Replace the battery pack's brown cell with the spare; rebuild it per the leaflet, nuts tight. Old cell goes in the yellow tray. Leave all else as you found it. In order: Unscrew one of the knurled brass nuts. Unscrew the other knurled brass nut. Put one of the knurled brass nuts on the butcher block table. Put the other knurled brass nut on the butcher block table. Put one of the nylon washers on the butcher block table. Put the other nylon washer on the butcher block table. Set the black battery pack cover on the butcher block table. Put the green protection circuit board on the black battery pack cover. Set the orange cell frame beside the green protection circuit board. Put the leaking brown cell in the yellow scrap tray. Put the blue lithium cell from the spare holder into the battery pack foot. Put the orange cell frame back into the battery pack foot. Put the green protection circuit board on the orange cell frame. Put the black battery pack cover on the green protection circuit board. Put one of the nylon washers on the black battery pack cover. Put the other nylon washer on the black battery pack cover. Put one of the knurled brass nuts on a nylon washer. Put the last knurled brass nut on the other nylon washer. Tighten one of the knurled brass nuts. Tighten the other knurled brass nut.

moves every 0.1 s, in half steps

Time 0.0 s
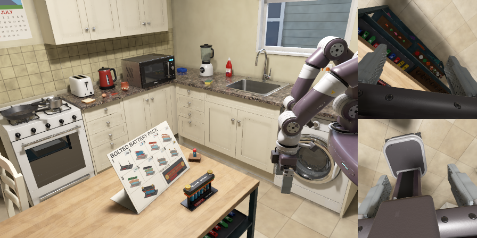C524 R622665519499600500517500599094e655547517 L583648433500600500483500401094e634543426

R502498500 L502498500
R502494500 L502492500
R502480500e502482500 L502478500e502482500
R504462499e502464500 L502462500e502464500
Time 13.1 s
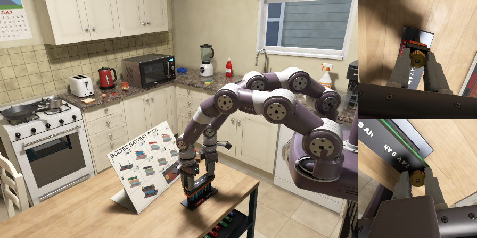C524 R526683503500600500471500596025e575576502 L500684477500600500419500559025e540573454

R503498501498388501500 L502496499500386500500
R503498501498390501500 L502496499500386500500
R503498501499390498500 L502496499500386500500
R503498501499388498500 L502496499500386500500
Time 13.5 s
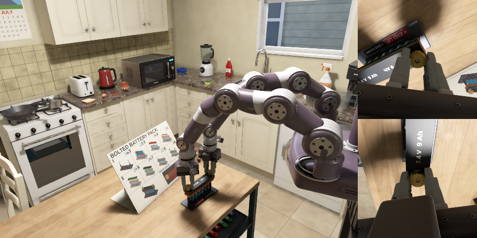C524 R526683503500600500411500545025e575576502 L500684477500600501402500480025e540573454

R504498500498388501500 L503496501500386500500
R504498500498388501500 L503496501500386500500
R504498500500388500500 L503496501499386498500
R502498499500390500500 L503496501500386500500
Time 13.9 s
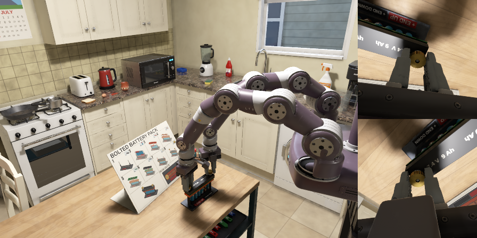C524 R526683503500600501406500466025e575576502 L500684477500600500449500414025e540574454

R502498499497390499500 L503496501500386500500
R502498499497396499500 L503496501500394500500
R502498499498434501500 L503496501500432500500
R502498499500474500500 L503496501500474500500
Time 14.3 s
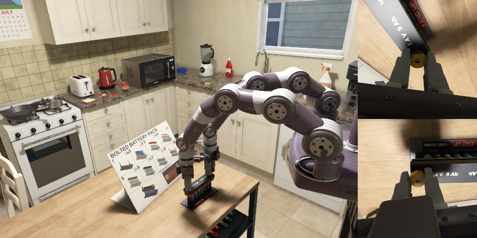C524 R526683503501600500441501419025e575576502 L499684477500600500507500400025e540574454

hold
hold
R502498499501546502510 L504496500500546500510
R502498499501592502500 L504496500500592500500
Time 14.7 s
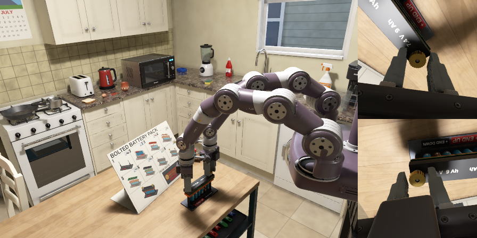C524 R526683502500600500426500433035e575576502 L500683477500600500486500401035e540573454

R503498501500610500500 L504498500500612500500
R503498501500612500500 L502500499500614500500
R503498501502612499500 L502500499500614500500
R503500501502612499500 L503498501500614500500
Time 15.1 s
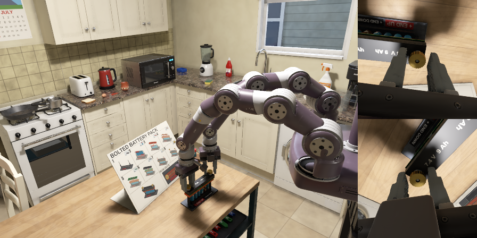C524 R526683503501600500400501508035e575576502 L500684477500600500418500443035e540574454

R503498501502612499500 L503498501500614500500
R504498500503610501500 L503496501500614500500
R504498498503610501500 L502498499500614500500
R502498499500612500500 L502498499500614500500
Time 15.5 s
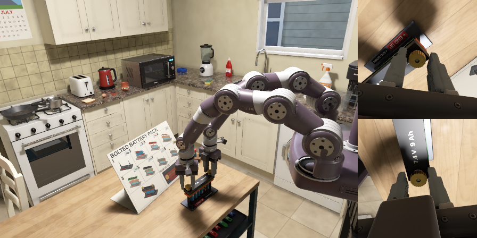C524 R527683502500600501437500577035e575576502 L500684477500600500403500523035e540574454

R503498501500612500500 L502498499500614500500
R503498501502612499500 L503498501501614502500
R503498501502610499500 L503498501501614502500
R503498501501612502500 L504498500500614500500
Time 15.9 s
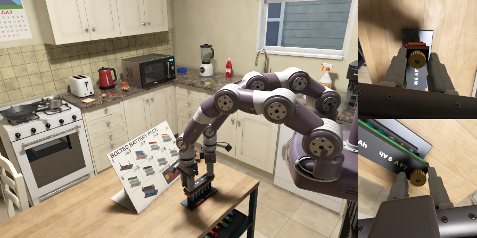C524 R526683503501600500513500599035e575576502 L499684477500600500451500587035e540574454

R503498501501612502500 L502496499500612500500
R503498501500596500486 L502498499500598500486
R502498499500520500500 L503498501500522500500
R503498501500440500500 L504498500500438500500
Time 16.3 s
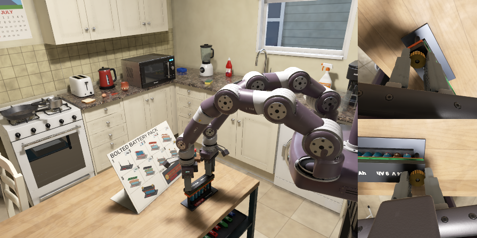C524 R526683503500600500549500587025e575576502 L499683477500600500488500599025e540574454

R502498499500398500500 L503498501500394500500
R502498499498388501494 L503498501500386500494
R502498499498386501500 L503498501500386500500
R502498499497388499500 L503498501500386500500
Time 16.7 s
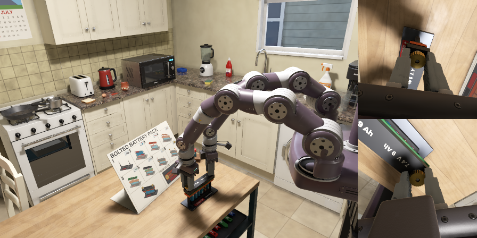C524 R526683503500600501471500596025e575576502 L499683477500600500420500559025e540574454

R504498498497388499500 L503498501500384500500
R504498498498388501500 L503498501500384500500
R504498498498388501500 L503498501500386500500
R504498498497390499500 L503498501500386500500
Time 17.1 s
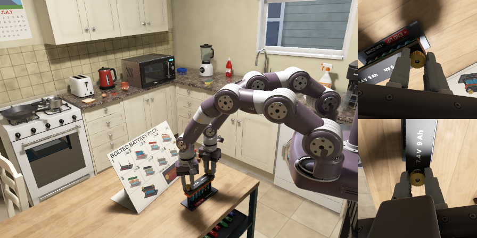C524 R526683503500600500411500545025e575576502 L500683477500600500402500480025e540574454

R502498499497388499500 L503498501500386500500
R502498499497388499500 L501498502500386500500
R502498499498390501500 L501498502500386500500
R503498501498390501500 L501498502500386500500
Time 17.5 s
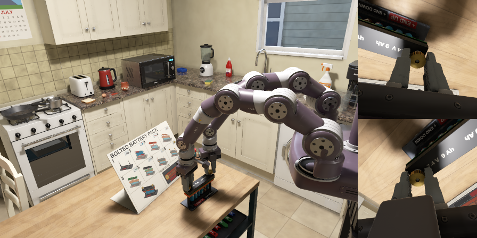C524 R526683503500600500406500466025e575576502 L500683477500600500449500414025e540574454

R504498500498388501500 L503498501500386500500
R504498500498396501500 L503498501500394500500
R504498500500434500500 L502498499500432500500
R504498500500474500500
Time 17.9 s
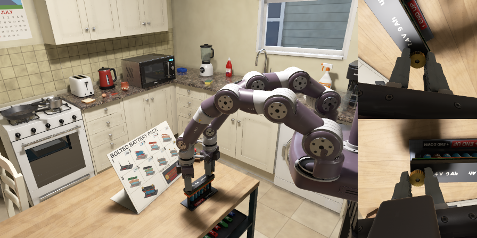C524 R526683503500600500441500419025e575576502 L500683477500600501507501400025e540573454

hold
hold
R504498500500546500510 L502498499500546500510
R504498500500592500500 L502498499500592500500
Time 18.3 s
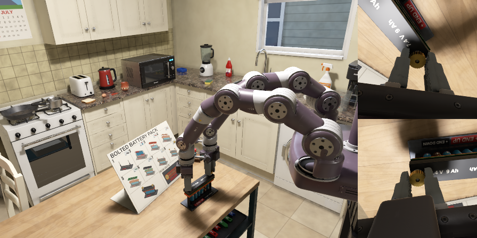C524 R527683502500600500426500433035e575576502 L500683477500600500486500401035e540574454

R503498501502612499500 L503498501500614500500
R500498500502612499500 L503498501500614500500
R502498499503612501500 L503498501500614500500
R503498501503610501500 L502498499501614502500
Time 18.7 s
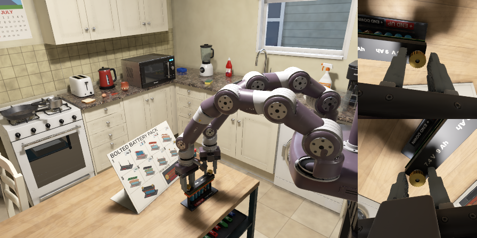C524 R526683502500600501400500508035e575576502 L500683477500600500417500444035e540574454

R503498501500610500500 L503498501501614502500
R503498501500612500500 L503498501500612500500
R503498501502612499500 L503498501500612500500
R503498501502610499500 L502498499500614500500
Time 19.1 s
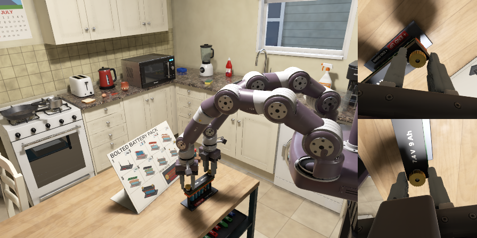C524 R526683503501600500437500578035e575576502 L500683477500600500403500522035e540574454

R502498499503610501500 L502498499500614500500
R504498498501612502500 L503498501500614500500
R504498500500612500500 L503498501501614502500
R503498501500612500500 L503498501501614502500
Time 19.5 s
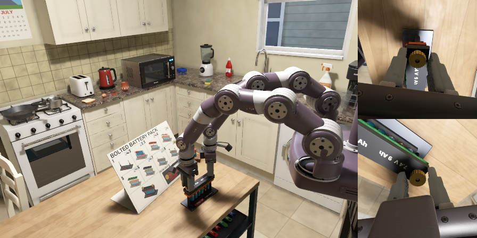C524 R527683503500600500513500599035e575575502 L500683477500600500451500587035e540574454

R501498502502612499500 L503498501500614500500
R502500499502596499486 L503498501500598500486
R502500499500520500500 L502498499500522500500
R503498501498440501500 L502496499500438500500
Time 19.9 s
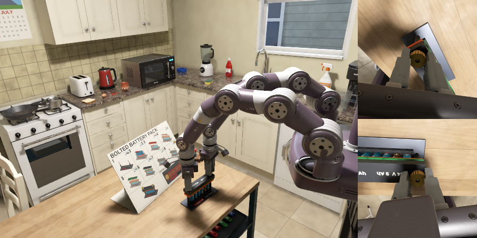C524 R526683503501600500549499587025e575576502 L500683477500600500488500599025e540574454

R503498501498398501500 L502496499500394500500
R503498501498388501494 L502496499500386500500
R503498501498388501500 L502496499500386500494
R504498500498388501500 L502496499498386501500
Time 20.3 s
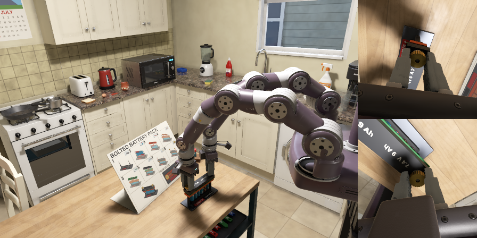C524 R526683503500600500471500596025e575576502 L500683477500600500419500559025e540574454

R504498500498388501500 L502496499498386501500
R504498500498388501500 L502496499498386501500
R503498501499390498500 L502496499500386500500
R503498501499390498500 L504496498500386500500
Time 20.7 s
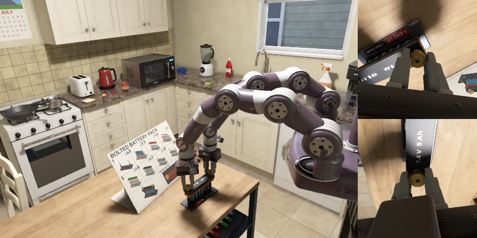C524 R526683502500600500411500545025e575576502 L500683477500600500402500480025e540574454

R503498501498388501500 L502496499500386500500
R504498500498388501500 L503496501500386500500
R503498501498388501500 L503496501498386501500
R503498501500388500500 L503496501498386501500
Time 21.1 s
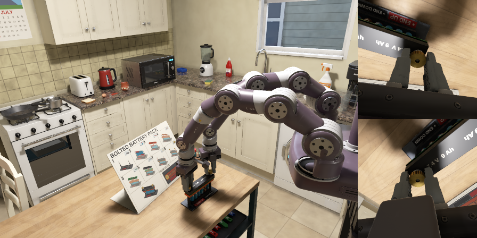C524 R526683503500600500406500466025e575576502 L499683477500600500449500414025e540574454

R503498501498390501500 L503496501500386500500
R503498501498396501500 L503496501500394500500
R502498499500434500500 L503498501500432500500
R502498499500474500500
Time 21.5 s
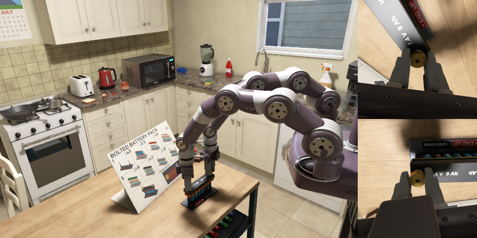C524 R526683503500600501441501419025e575576502 L499683477500600500507500400025e540574454

hold
hold
R503498501500546500510 L504498503500546500510
R503498501500592500500 L504498503500592500500
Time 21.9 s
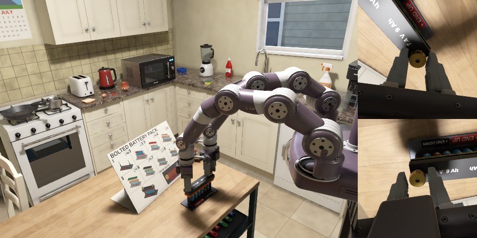C524 R526683503500600500426500433035e575576502 L499683477500600500486500401035e540574454

R503498501500610500500 L503498501500614500500
R504498500502612499500 L504498500500614500500
R504498500502612499500 L504498498500614500500
R502498499503612501500 L504498498500614500500
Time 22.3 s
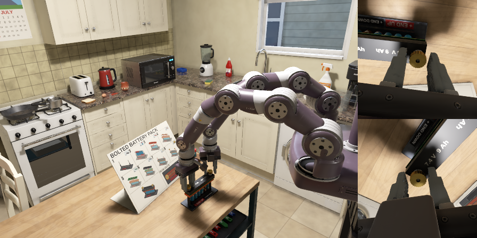C524 R527683503500600500400500508035e575576502 L500683477500600500418500443035e540574454

R502498499503610501500 L502498499502614499500
R502498499502612499500 L503498501502614499500
R503498501500612500500 L503498501500614500500
R503498501500612500500 L503498501501614502500
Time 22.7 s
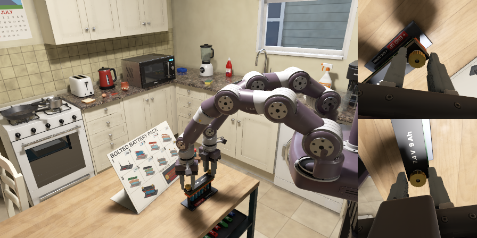C524 R526683502500600500437500578035e575576502 L500683477500600500403500523035e540574454

R503498501500610500500 L503496501501614502500
R503498501503610501500 L502496499500614500500
R503498501503612501500 L502498499500614500500
R504498500502612499500 L502500499500612500500
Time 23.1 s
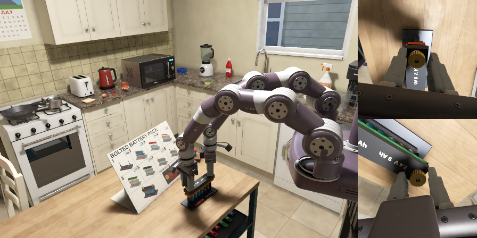C524 R526683503500600501513499599035e575576502 L499683477500600500451500587035e540574454

R503498501500612500500 L504498500500614500500
R503498501500596500486 L504498500500600500486
R503498501500520500500 L503498501500522500500
R502498499500440500500 L503498501501438502500
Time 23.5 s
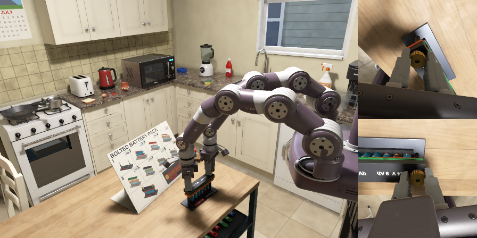C524 R526683503501600500549500587025e575576502 L500683477500600500488500599025e540574454

R502498499498398501500 L503498501501394502500
R502498499498388501500 L503498501500386500500
R502498499498386501494 L503498501500386500494
R502498499498388501500 L503498501500386500500
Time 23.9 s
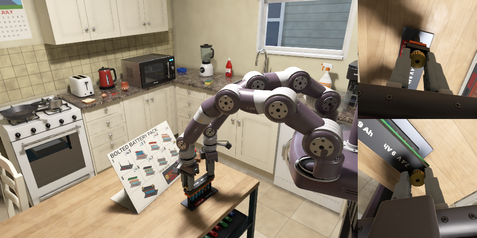C524 R526683503500600501471500596025e575576502 L500683477500600500419499559025e540574454

R502498499498390501500 L503498501500386500500
R502498499497388499500 L503498501500386500500
R504498498497388499500 L503498501500386500500
R504498498497388499500 L503498501500386500500
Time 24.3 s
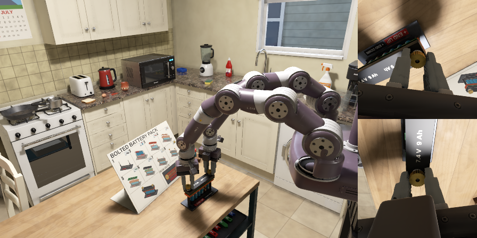C524 R526683503500600500411500545025e575576502 L500683477500600500402500480025e541574454

R504498498498388501500 L503498501500386500500
R504498498497388499500 L503498501500386500500
R502498499497388499500 L501498502500386500500
R502498499498390501500 L501498502500386500500
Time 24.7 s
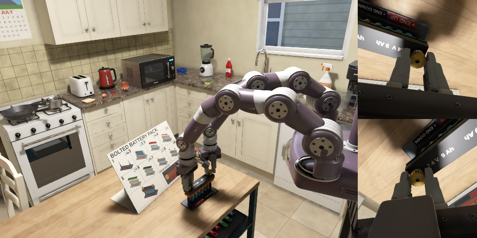C524 R526683503500600500406501466025e575576502 L500683477500600500448500414025e541574454

R502498499498390501500 L501498502500386500500
R502498499498396501500 L503498501500392500500
R504498498498432501500 L502498499501432502500
L502498499501474502500
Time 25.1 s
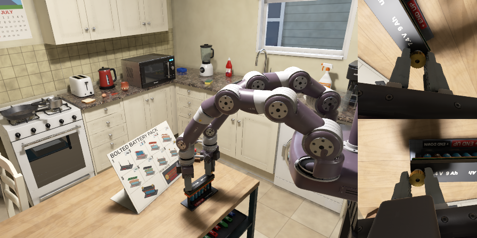C524 R526683503500600500441501419025e575575502 L500683477500600500507500400025e540574454

R503498501500496500500
hold
L503498501500500500500
hold
R503498501500508500510 L503498501500508500510
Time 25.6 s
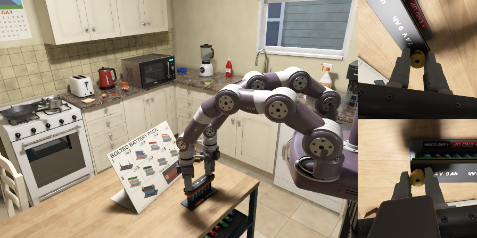C524 R526683503500600500441500419025e575575502 L500683477500600500507500400025e541574454

R503498501500546500500 L502498499500546500500
R503498501500586500500 L502498499500588500500
R502498499502606499500 L503498501500610500500
R504498498502610499500 L503498501500612500500
